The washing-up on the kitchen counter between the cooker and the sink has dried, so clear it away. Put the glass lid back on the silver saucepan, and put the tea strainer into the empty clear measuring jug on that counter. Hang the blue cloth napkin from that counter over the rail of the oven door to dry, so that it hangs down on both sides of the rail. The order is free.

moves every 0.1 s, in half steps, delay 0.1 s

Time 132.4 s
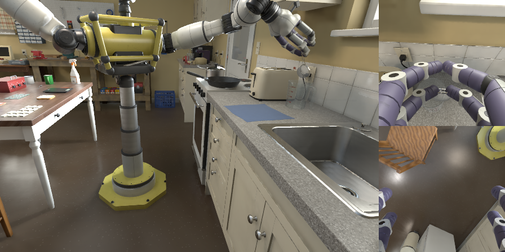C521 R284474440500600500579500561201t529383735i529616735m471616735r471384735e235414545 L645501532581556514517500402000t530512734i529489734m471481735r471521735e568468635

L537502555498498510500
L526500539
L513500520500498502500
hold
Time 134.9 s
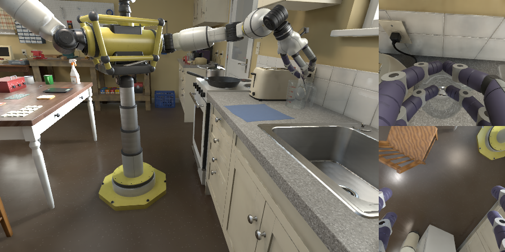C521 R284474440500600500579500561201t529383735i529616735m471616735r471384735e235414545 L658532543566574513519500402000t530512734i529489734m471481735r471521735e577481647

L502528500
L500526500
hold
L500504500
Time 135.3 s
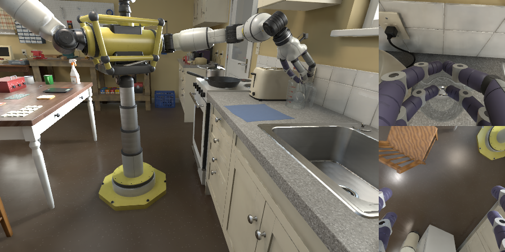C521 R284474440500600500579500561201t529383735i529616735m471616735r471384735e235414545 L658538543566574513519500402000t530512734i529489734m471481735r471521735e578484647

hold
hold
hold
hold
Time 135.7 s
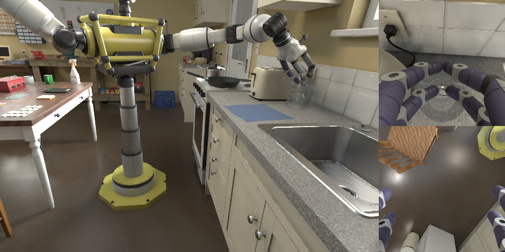C521 R284474440500600500579500561201t529383735i529616735m471616735r471384735e235414545 L658539543566574513519500402000t530512734i529489734m471481735r471521735e578484648

L500498498
hold
hold
hold
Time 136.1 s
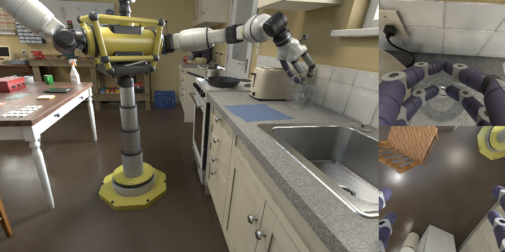C521 R284474440500600500579500561201t529383735i529616735m471616735r471384735e235414545 L658538543566574513519500402000t530512734i529489734m471481735r471521735e578484647

Li500502499
Lt500502500i500498500m500502499r500497499
Lt500508500i500491500m500497499r500501499
Lt500511501i500487501m500495500r500503500
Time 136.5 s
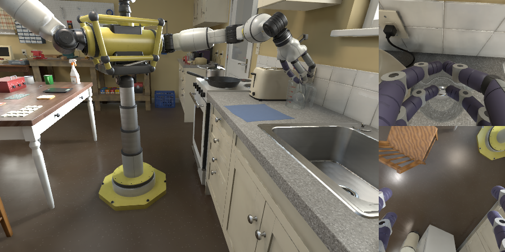C521 R284474440500600500579500561201t529383735i529616735m471616735r471384735e235414545 L658538543566574513519500402000t530513734i529489734m471481735r471521735e578484647

Lt500509501i500488501m500495500r500504500
Lt500505500
Lr500501500
hold
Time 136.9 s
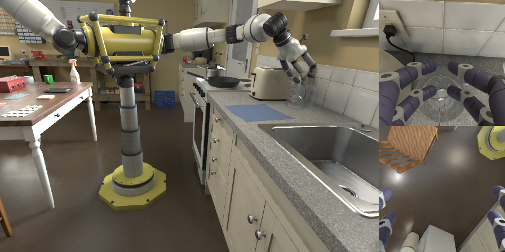C521 R284474440500600500579500561201t529383735i529616735m471616735r471384735e235414545 L658538543566574513519500402023t530524735i529476735m471476734r471525735e578484647

hold
hold
L494478499t500507500i500493500m500493500r500507500
L486456498t500510500i500490500m500490500r500510500
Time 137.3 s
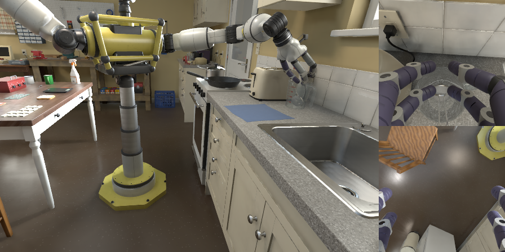C521 R284474440500600500579500561201t529383735i529616735m471616735r471384735e235414545 L658538543566574513519500402024t530525734i529475735m471475734r471525735e578484647

L475436494
L461438493
L435452487
L411474485
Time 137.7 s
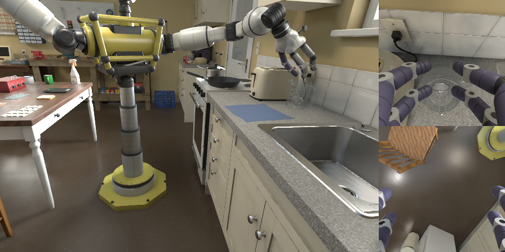C521 R284474440500600500579500561201t529383735i529616735m471616735r471384735e235414545 L653527542566574512518500402043t530535734i529466735m471466734r471534735e577479647

L396496480
L394512478501498506500
L402528479499498520500
L414538481496496534500
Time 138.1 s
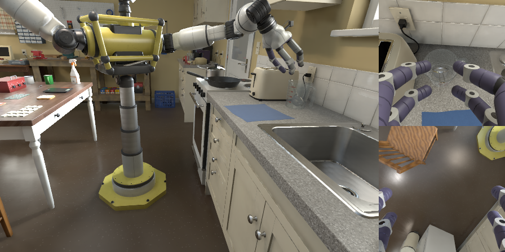C521 R284474440500600500579500561201t529383735i529616735m471616735r471384735e235414545 L632525538566574511518499402044t530535734i529465735m471465735r471535735e576477646

L422550483493494541500e496514485
L424560483493494543500e497502493
L424562483493496543500e500508498
L426558483491496543500
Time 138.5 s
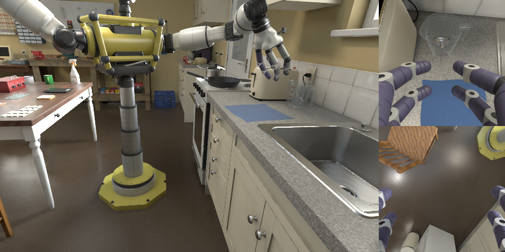C521 R284474440500600500579500561201t529383735i529616735m471616735r471384735e235414545 L614535534546588509521499402044t530535734i529465735m471465735r471535735e575479643

L426560483491496543500
L428564484491496543500
L433566487491496543500
L442572494491496539500
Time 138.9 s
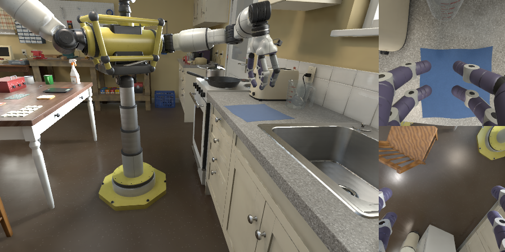C521 R284474440500600500579500561201t529383735i529616735m471616735r471384735e235414545 L597547530519598504523499403044t530535734i529465735m471465735r471535735e576486643

L459580505494498525500
L473588516
L486582522
L495568519499500504500
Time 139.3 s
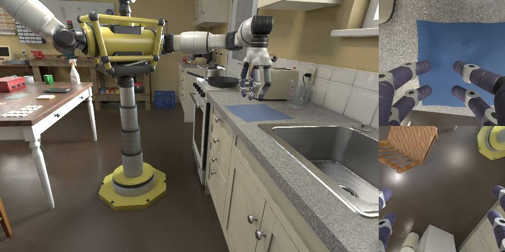C521 R284474440500600500579500561201t529383735i529616735m471616735r471384735e235414545 L587564531502600500525500403044t530535734i529465735m471465735r471535735e579497647

L498552514
L501536506
L500516500
hold
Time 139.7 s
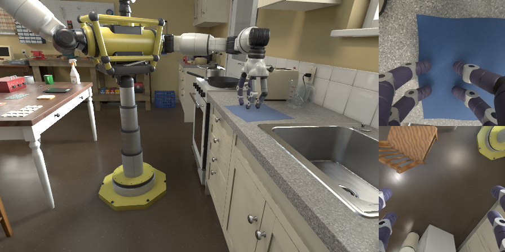C521 R284474440500600500579500561201t529383735i529616735m471616735r471384735e235414545 L586575533500600500525500403044t530535734i529465735m471465735r471535735e580503651

hold
hold
Lt500495500i500506500m500505500r500495500
hold
Lt500495500m500505500r500495500
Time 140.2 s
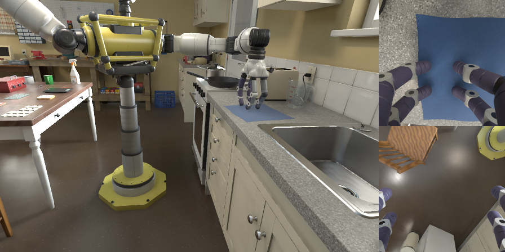C521 R284474440500600500579500561201t529383735i529616735m471616735r471384735e235414545 L586575533500600500525500403042t530534734i529466735m471466734r471534735e580503651

Lt500495500i500506500m500505500r500495500
Lm500505500r500495500
Lt500495500i500506500m500505500r500495500
Lt500496500i500506500m500505500r500495500
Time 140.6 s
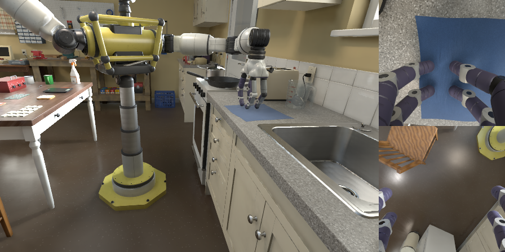C521 R284474440500600500579500561201t529383735i529616735m471616735r471384735e235414545 L586575533500600500525500403028t530526734i529473735m471473735r471527734e580503651

Lt500495500i500506500m500505500r500495500
Lt500496500i500506500m500505500r500495500
Lt500496500i500506500m500505500r500495500
Lt500496500i500506500m500505500r500495500
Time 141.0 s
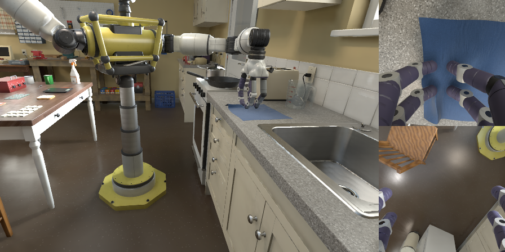C521 R284474440500600500579500561201t529383735i529616735m471616735r471384735e235414545 L586575533500600500525500403017t530521734i529479735m471478735r471522735e580503651

Lt500496500i500506500m500505500r500495500
L500504500t500495500i500506500m500506500r500495500
Lt500495500i500506500m500506500r500495500
Lt500495500i500506500m500506500r500494500
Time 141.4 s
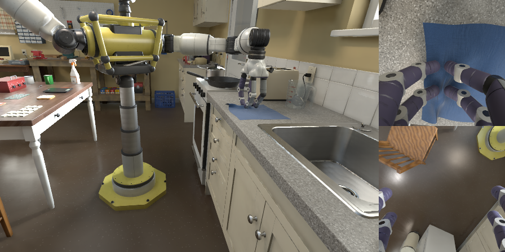C521 R284474440500600500579500561201t529383735i529616735m471616735r471384735e235414545 L586575533500600500525500403006t530516734i529484735m471484735r471517735e580503651

L500504500500500500500t500495500i500507500m500506500r500494500
Lt500495500i500507499m500507499r500494499
Lt500495500i500508499m500508499r500493499
Lt500494499i500507498m500503498r500497498
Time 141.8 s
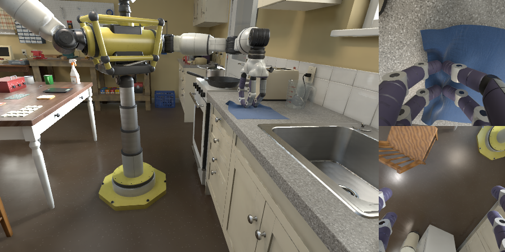C521 R284474440500600500579500561201t529383735i529616735m471616735r471384735e235414545 L586575534500600500526500403000t530511735i529488736m471488736r471514736e580503651

Lt500492496i500515494m500514494r500486494
Lt500485493i500525488m500525489r500475489
Lt500480490i500533483m500532484r500468485
hold
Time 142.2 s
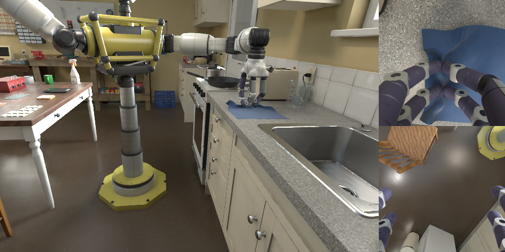C521 R284474440500600500579500561201t529383735i529616735m471616735r471384735e235414545 L586575534500600500526500403000t529509735i529489737m471489736r471514736e580503651

hold
L500500500
L500488500
L500474498
L500462498
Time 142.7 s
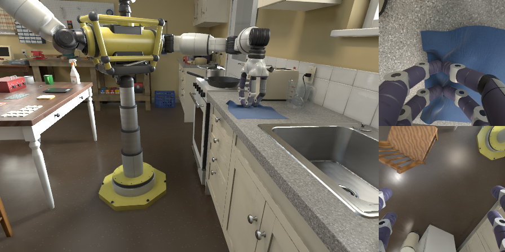C521 R284474440500600500579500561201t529383735i529616735m471616735r471384735e235414545 L586574534500600500525500403000t529509735i529490736m471489736r471513736e580502651

L498462500
L500470502
L500480500
hold
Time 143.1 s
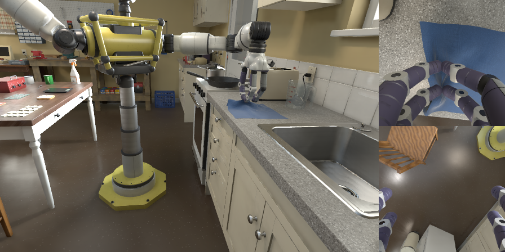C521 R284474440500600500579500561201t529383735i529616735m471616735r471384735e235414545 L586567534500600500525500403000t529509735i529490736m471489736r471513736e580499650

hold
hold
hold
hold
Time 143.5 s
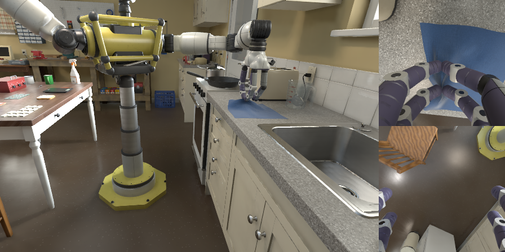C521 R284474440500600500579500561201t529383735i529616735m471616735r471384735e235414545 L586565533500600500525500403000t529509735i529490736m471489736r471513736e580499650

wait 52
L500496500
L495480503502498500500
L489456504502496498500
L483428507504492499500
L476410508506490499500e490448486
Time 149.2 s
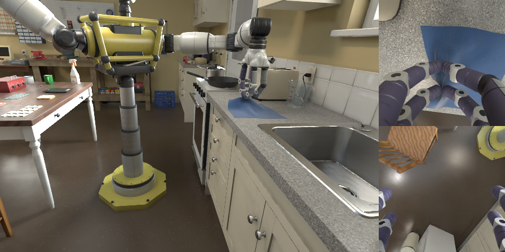C521 R284474440500600500579500561201t529383735i529616735m471616735r471384735e235414545 L585561534500600501527501404000t529509735i529490736m471489736r471513736e580497650

L472398509508490499500e486426487
L469396513509490497500e481400493
L460398522509488497500e476380498
L446406531510486500500e475388506
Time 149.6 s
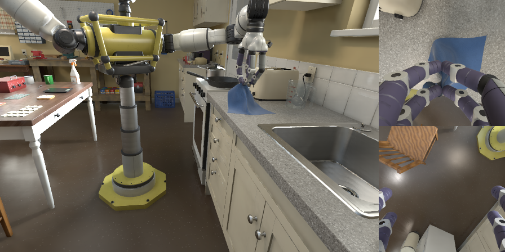C521 R284474440500600500579500561201t529383735i529616735m471616735r471384735e235414545 L580541536502600505534504406000t529509735i529490736m471489736r471513736e577482648

L430424541513482498500e473398514
L419446549514478498500e471402517
L409472558514478498500e477426516
L407490559514478500500e481442517
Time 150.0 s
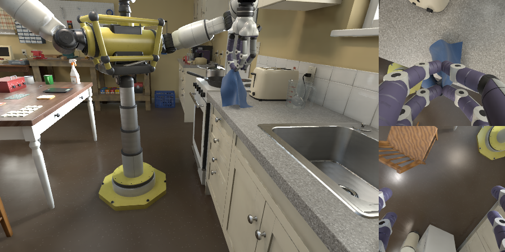C521 R284474440500600500579500561201t529383735i529616735m471616735r471384735e235414545 L566526545503599512546509412000t529509735i529490736m471489736r471513736e572459651

L406506561514478500500e481448515
L406508561516478501500e486462512
L406508563514480500500e493480507
L408512565514480502500e495486507
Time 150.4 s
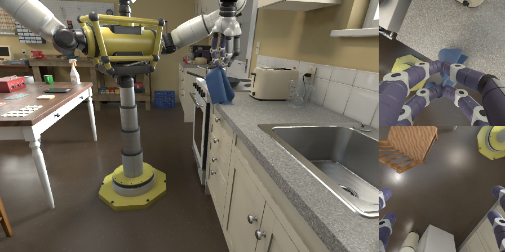C521 R284474440500600500579500561201t529383735i529616735m471616735r471384735e235414545 L546525558504598521560515421000t529509735i529490736m471488736r471513736e569448655

L413516570516480503500e496488510
L418520575516478503500e500492512
L426524579514478502500e503496517
L433528584514480502500e506500521
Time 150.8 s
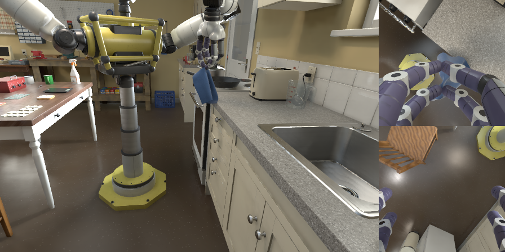C521 R284474440500600500579500561201t529383735i529616735m471616735r471384735e235414545 L528528573502595530571519432000t529509735i529490736m471488736r471513736e567444658

L438532589516480503500e510504526
L444532590514480502500e509506530
L451532585514480502500e511508532
L458530578512482502500e511510528
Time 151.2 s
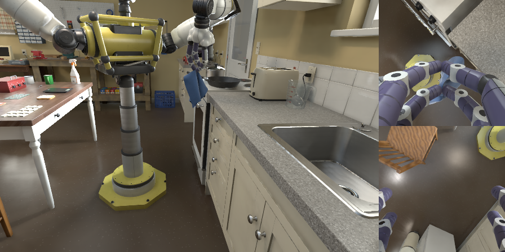C521 R284474440500600500579500561201t529383735i529616735m471616735r471384735e235414545 L514534591499593537580523445000t529509735i529490736m471488736r471513736e569443664

L469526562510486502500e509508520
L478518545508490503500
L488508522
L495502505504498503500
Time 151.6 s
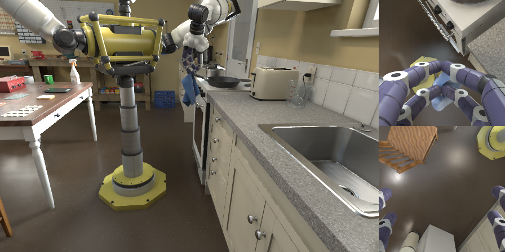C521 R284474440500600500579500561201t529383735i529616735m471616735r471384735e235414545 L507539605496591542585525455000t529509735i529490736m471488736r471513736e570444670

hold
hold
hold
hold
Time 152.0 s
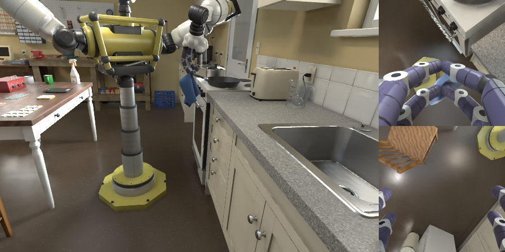C521 R284474440500600500579500561201t529383735i529616735m471616735r471384735e235414545 L507540606494590543586527456000t529509735i529490736m471488736r471513736e570445670

hold
hold
hold
hold
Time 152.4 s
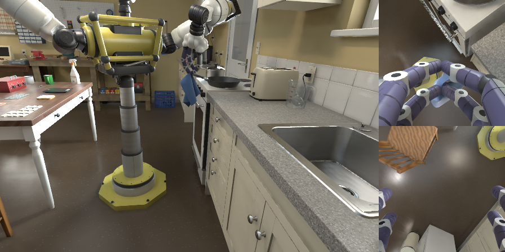C521 R284474440500600500579500561201t529383735i529616735m471616735r471384735e235414545 L507540606494590544586527456000t529509735i529490736m471488736r471513736e570445669

hold
hold
hold
hold
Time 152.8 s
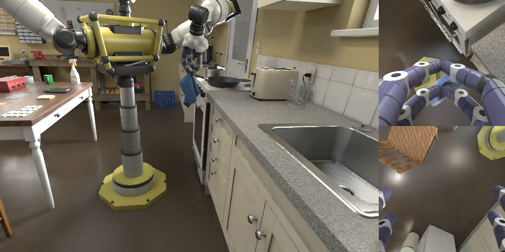C521 R284474440500600500579500561201t529383735i529616735m471616735r471384735e235414545 L507540606494590544586527456000t529509735i529490736m471488736r471513736e570445669

hold
hold
hold
hold
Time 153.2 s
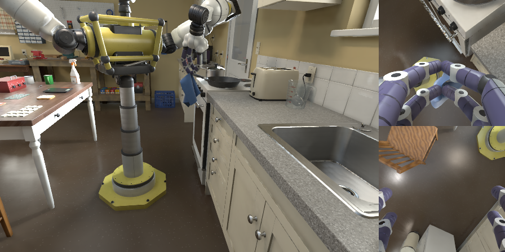C521 R284474440500600500579500561201t529383735i529616735m471616735r471384735e235414545 L507540606494590544586527456000t529509735i529490736m471488736r471513736e570445669

hold
hold
hold
hold
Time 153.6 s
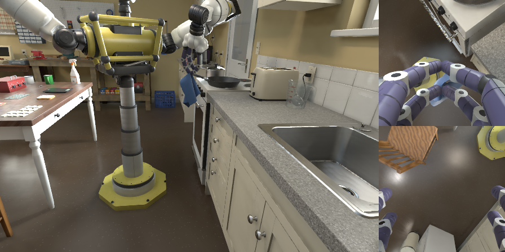C521 R284474440500600500579500561201t529383735i529616735m471616735r471384735e235414545 L507540606494590544586527456000t529509735i529490736m471488736r471513736e570445669

hold
hold
hold
hold
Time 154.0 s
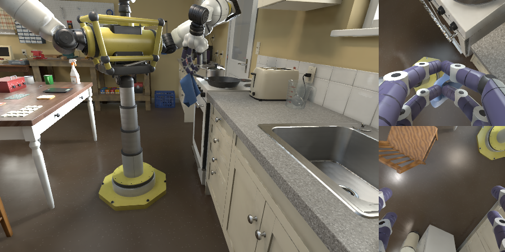C521 R284474440500600500579500561201t529383735i529616735m471616735r471384735e235414545 L507540606494590544586527456000t529509735i529490736m471488736r471513736e570445669

hold
hold
hold
hold
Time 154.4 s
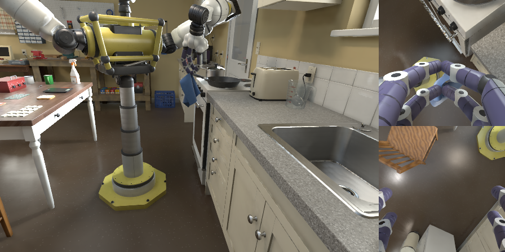C521 R284474440500600500579500561201t529383735i529616735m471616735r471384735e235414545 L507540606494590544586527456000t529509735i529490736m471488736r471513736e570445669

hold
hold
hold
hold
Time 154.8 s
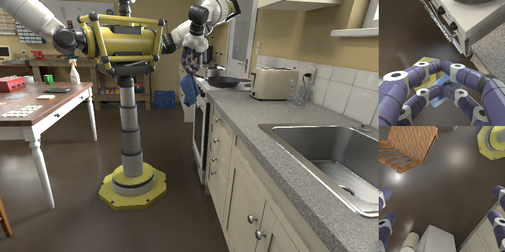C521 R284474440500600500579500561201t529383735i529616735m471616735r471384735e235414545 L507540606494590544586527456000t529509735i529490736m471488736r471513736e570445669

hold
hold
hold
hold
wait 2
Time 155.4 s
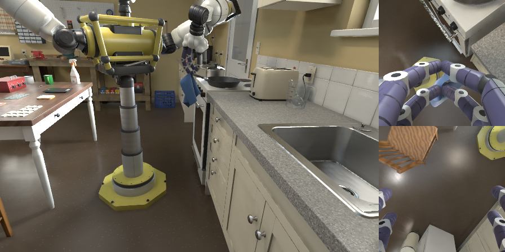C521 R284474440500600500579500561201t529383735i529616735m471616735r471384735e235414545 L507540606494590544586527456000t529509735i529490736m471488736r471513736e570445669

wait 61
L501500516501506504500
L504502535505512509500
L504504558506520515500
L506502572507524519500
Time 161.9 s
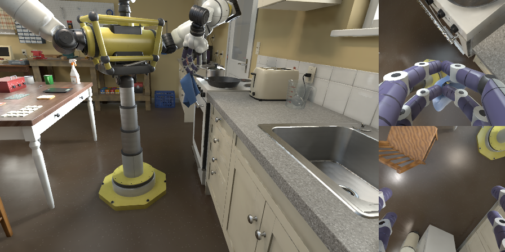C521 R284474440500600500579500561201t529383735i529616735m471616735r471384735e235414545 L507540611493589545582531451000t529509735i529490736m471488736r471513736e572446672

L507502580509528520500
L506502586510530522500e519532554
L504504586512530522500
L506502584513530520500
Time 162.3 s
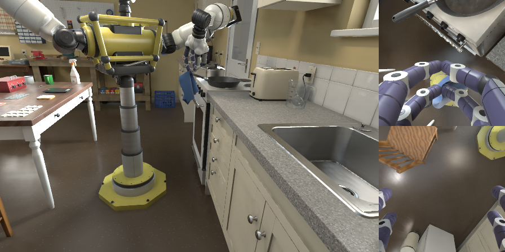C521 R284474440500600500579500561201t529383735i529616735m471616735r471384735e235414545 L508540628490585551564545437000t529509735i529490736m471488736r471513736e577454684

L512504583513530520500
L519504580513528520500
L528504576512520512500e508530550
L532504564512512500500e503512543
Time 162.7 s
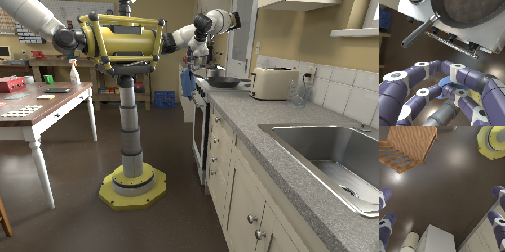C521 R284474440501600500579499561201t529383735i529616735m471616735r471384735e235414545 L511541646489580558542557429000t529509735i529490736m471488736r471513736e580462696

L537504555512506492500e494490537
L540504549510502488500e492484537
L547502549509500485500e492492537
L547504547507500485500e490490537
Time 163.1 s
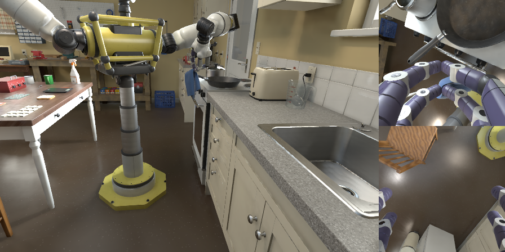C521 R284474440500600500579500561201t529383735i529616735m471616735r471384735e235414545 L519542658494577563543559432000t529509735i529490736m471489736r471513736e579463707

L547504545509502485500e484470536
L548502543509502485500e478456535
L541500535506502487500e477456527
L532500528504502489500e481464519
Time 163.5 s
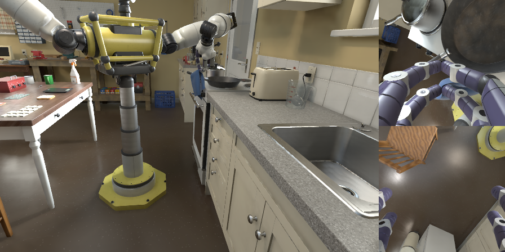C521 R284474440500600500579500561201t529383735i529616735m471616735r471384735e235414545 L529543667500574567548559435000t529509735i529490736m471489736r471513735e576460717

L520500516e488474508
L505500505501502494500
hold
hold
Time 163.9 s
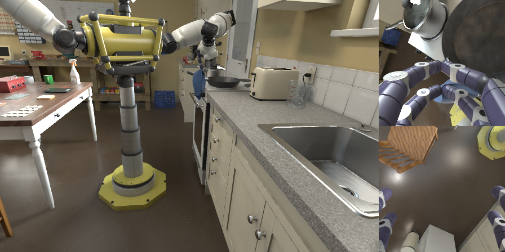C521 R284474440500600500579500561201t529383735i529616735m471616735r471384735e235414545 L533543670502573568551558436000t529509735i529490736m471490736r471514736e574456720

Lr500467484
Lm500530485
hold
hold
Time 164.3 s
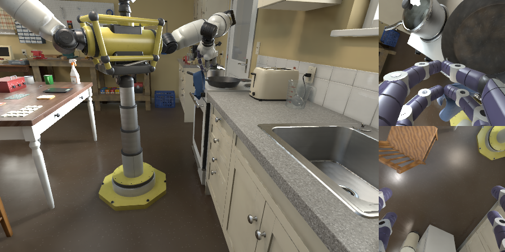C521 R284474440500600500579500561201t529383735i529616735m471616735r471384735e235414545 L533543670504574568551557435000t529509735i529490736m471494734r471517737e574455720

hold
hold
hold
Lt500500499i500502498m500496501r500495498
